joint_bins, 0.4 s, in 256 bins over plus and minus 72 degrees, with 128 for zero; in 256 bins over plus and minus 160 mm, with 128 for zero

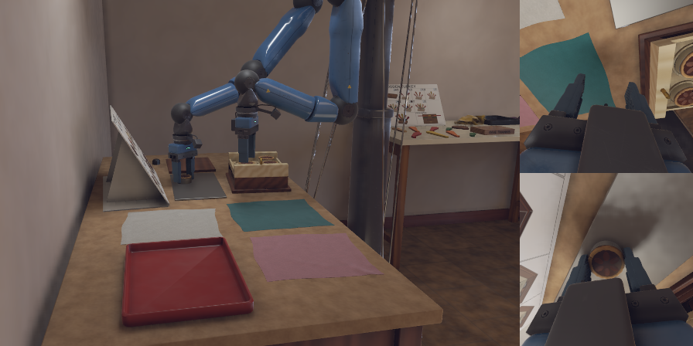R joints -27 37 36 0 -73 72, 563 27 27, 0 0 -100, -71 -71 0, 52. L joints 5 -9 121 0 -112 -28, 367 244 144, 0 0 -100, -39 -92 0, 64. Torso joints 802. Base. Camera 546 1728 460, -14 -96 -24, -99 14 1

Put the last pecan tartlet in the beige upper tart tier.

128 125 140 128 120 128 138 128 128 128 128 128 128 174 128 128 128 128
